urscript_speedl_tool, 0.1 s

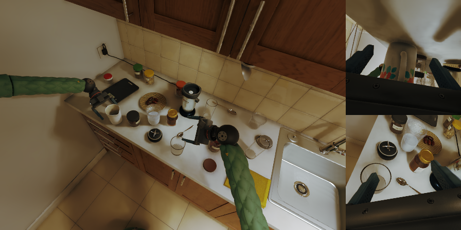R 106 652 412, -67 56 49, 21 -48 85, 102. L -352 795 606, 63 56 -54, 65 0 76, 110. Base. Camera 832, 4 80 60, 100 -5 0

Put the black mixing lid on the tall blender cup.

speedl(in_tool([0.000, 0.000, 0.000, 0.00, 0.00, 0.00]), a=5) # right
rq_move(19) # right
speedl(in_tool([0.011, 0.002, -0.018, -0.02, 0.10, 0.02]), a=5) # left
rq_move(1) # left
set_base([0.000, 0.000, 0.00])
